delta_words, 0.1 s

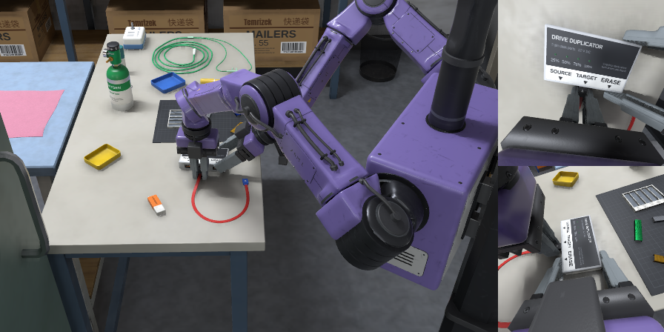R -66 925 1167, -76 64 9, 12 0 99, 70. L -122 932 1113, 1 100 -1, 99 -1 -11, 13. Base. Camera 948, 0 63 77, 100 0 0

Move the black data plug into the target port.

R left 1 tipaway 0 close 10 L right 1 away 5 tipaway 0 close 13 B500500500
